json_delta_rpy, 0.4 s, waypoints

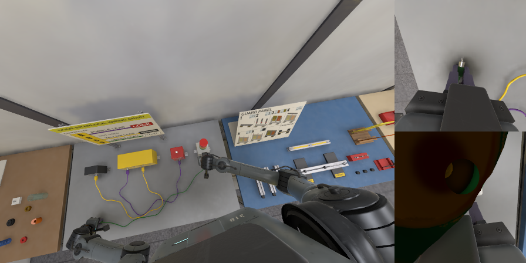R 295 -98 857, 22 -4 -98, -15 -99 0, 36. L 150 644 815, 10 21 -97, 91 -43 0, 14. Base. Camera 209 -17 1761, 30 -10 -95, -33 -94 0

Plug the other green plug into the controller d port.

{"right": {"position": {"x": -32.4, "y": 5.0, "z": 62.2}}, "left": {"position": {"x": 15.6, "y": -41.1, "z": 51.4}, "rotation": {"roll": 0.2, "pitch": 0.0, "yaw": -11.3}, "grip": 0.00}, "base": {"forward": 0.1, "left": 0.0, "turn_left": 0.0}}
